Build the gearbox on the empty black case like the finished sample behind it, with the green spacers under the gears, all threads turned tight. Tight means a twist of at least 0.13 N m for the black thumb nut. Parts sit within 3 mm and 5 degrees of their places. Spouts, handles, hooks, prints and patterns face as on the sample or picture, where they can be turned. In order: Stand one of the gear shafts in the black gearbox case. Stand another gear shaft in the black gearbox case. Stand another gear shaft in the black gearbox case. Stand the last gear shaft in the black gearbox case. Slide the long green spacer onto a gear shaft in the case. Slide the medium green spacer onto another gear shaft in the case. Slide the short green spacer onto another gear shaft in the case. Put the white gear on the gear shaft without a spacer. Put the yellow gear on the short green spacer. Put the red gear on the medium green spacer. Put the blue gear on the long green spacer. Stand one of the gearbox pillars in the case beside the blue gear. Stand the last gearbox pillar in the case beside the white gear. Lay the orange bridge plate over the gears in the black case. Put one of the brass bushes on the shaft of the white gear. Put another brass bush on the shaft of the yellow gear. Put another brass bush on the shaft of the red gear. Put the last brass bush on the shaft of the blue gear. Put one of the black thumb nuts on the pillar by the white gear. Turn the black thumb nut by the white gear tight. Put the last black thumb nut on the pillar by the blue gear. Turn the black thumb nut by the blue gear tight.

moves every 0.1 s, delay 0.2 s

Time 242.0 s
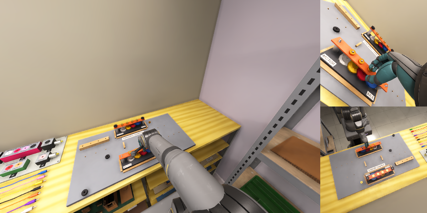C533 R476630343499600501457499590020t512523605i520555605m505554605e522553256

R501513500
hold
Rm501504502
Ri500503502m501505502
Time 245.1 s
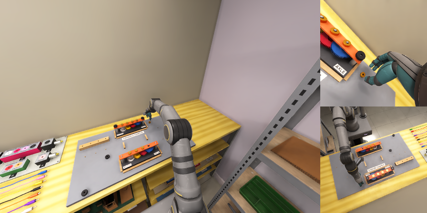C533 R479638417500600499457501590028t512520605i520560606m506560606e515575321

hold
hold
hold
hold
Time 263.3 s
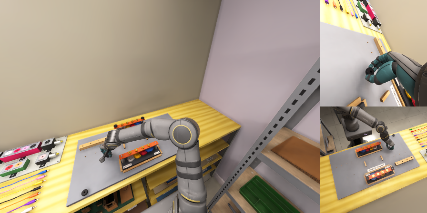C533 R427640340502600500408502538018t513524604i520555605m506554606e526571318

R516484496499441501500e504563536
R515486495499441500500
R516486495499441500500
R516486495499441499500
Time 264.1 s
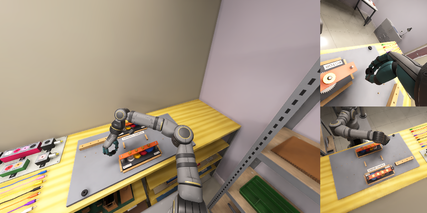C533 R437629337499600501445500417018t513524604i520555605m506554606e520598334

R510496496500464498500
R509498496500467499500e476490493
R509498497500468499500e480484490
R509498497500468499500e482479488
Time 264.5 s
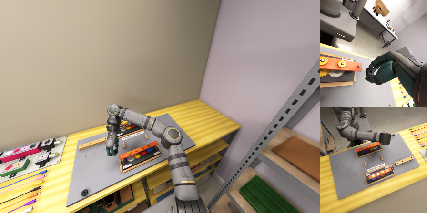C533 R441626335500600500495500400018t513524604i520555605m506554606e510599333

R508499497500467500500e482470483
R509500497500466500500e481457474
R509500497500466500500e479450464
R509498498501469500500e479455462
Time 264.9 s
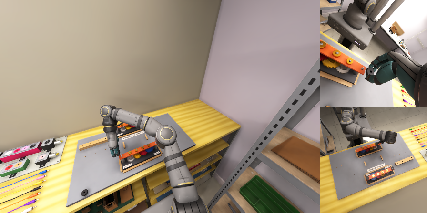C533 R444626334500600499533499406018t513524604i520555605m506554606e503589328

R508498499500474500500e481466465
R507499500500478500500e486477472
R507500500500481500500e490484479
R506503500500483500500e495490487
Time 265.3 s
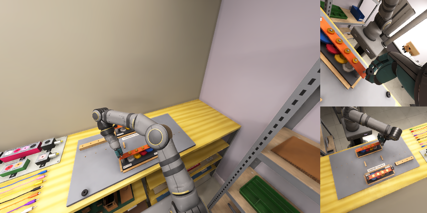C533 R446626333500600500560499420018t513524604i520555605m506554606e497576316

R505505500500485500500e498495493
R503505500500490500500
hold
hold
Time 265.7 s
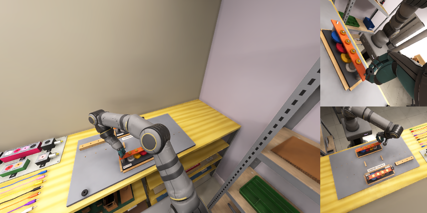C533 R448627333500600500575500434018t513524604i520555605m506554606e495573313

hold
R500503501
R499506501
R499508501
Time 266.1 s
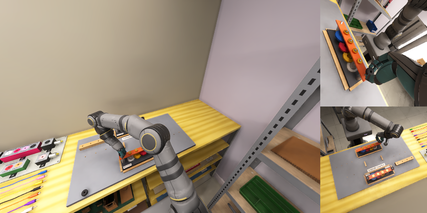C533 R448628333500600500577500436018t513524604i520555605m506554606e495573313

R499507501
R500505501
hold
hold
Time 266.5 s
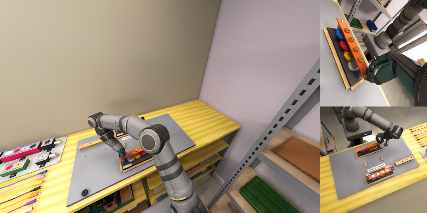C533 R447630333500600500577500436018t513524604i520555605m506554606e494574313

Rm499494497
hold
hold
Re498497495
Re495495490
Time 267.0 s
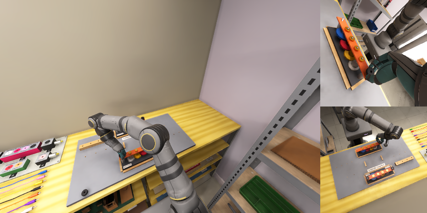C533 R447631333500600500576500436017t513525604i520555605m505554605e494574313

Re493493487
Re492493486
R500500501500506501500
R501501501500514501500
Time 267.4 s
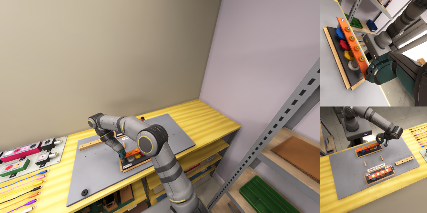C533 R448631333500600500576499436017t513525604i520555605m505554605e492572310

R501501501500528501500
R501501501500541500500t502508498i498494498
R501501501500554500500
R501501501500563500500
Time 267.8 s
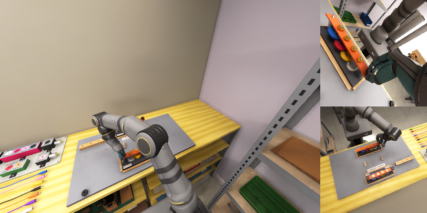C533 R448631333500600500556500417017t513525604i520555605m505554605e494571310

R501501501499568500500
R501500501499571500500t500509498i500495499m501496499
R501500501499572500500
R501500501500572500500
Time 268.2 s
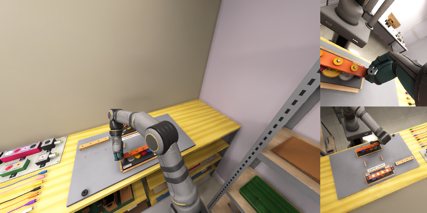C533 R448631333500600500484500401017t514524604i519554605m505553605e503565307

R501501501500572501500
R501501500500571501500
R501501500500571501500
R501501500499571500500
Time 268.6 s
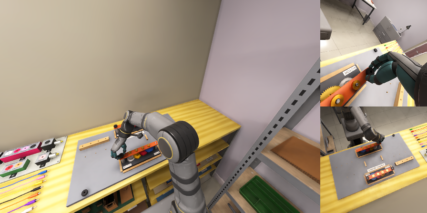C533 R447631333500600500410500457018t512524605i520554605m506553605e512555292

R501501501499567500500
R501501500500561500500
R500500500500556500500
R500500500501551500500
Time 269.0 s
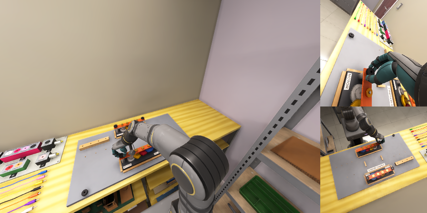C533 R448631333500600499406501534018t512524605i520554605m506554605e518551275

R499500500501548501500t503509498e492503471
R499500500501547500500
R498500500500551500500
R498499501500558500500e455516461
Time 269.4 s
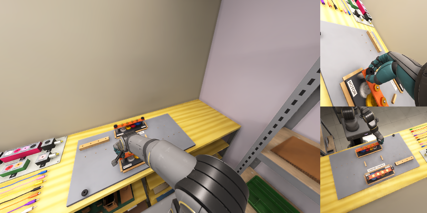C533 R448631333500600500435500576018t513524605i520554605m506554605e517552264

R499500501500564500500
R499501501500568499500e436530470
R499501501500570499500
R499501501500571499500
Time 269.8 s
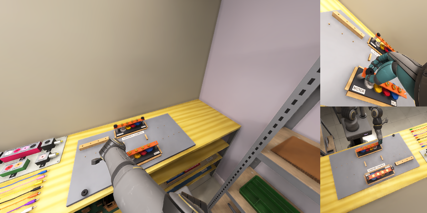C533 R448631334499600500512501599018t513524605i520554605m506553605e500558252

R499501501500572500500
R499501501500571500500e442541525
R499501501499571500500
R499501501499571500500
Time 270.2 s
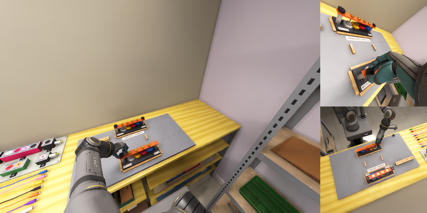C533 R448631334499600501582500557018t513523605i520553605m506553605e477572253

R499501501499571500500
R499501501499570500500e479524555
R500502501498566500500e499500560
R500501501498561500500e519479561
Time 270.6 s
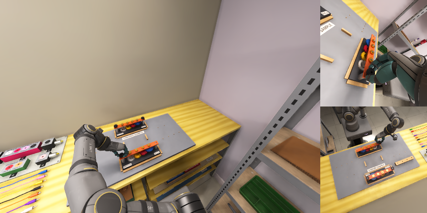C533 R448631334500600501597500476018t512523605i520553605m506554605e466583269

R500498501499549501500e527472551
R499498501500537501500e523480535
R499498500500523501500t504510497i499498499m499495498
hold
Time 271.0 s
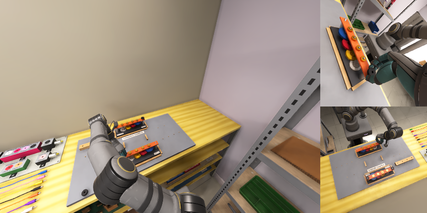C533 R448632334500600500572500431018t512524605i520553605m506554605e472577287

R500498501
hold
hold
Rt501505499i500497500m500497499
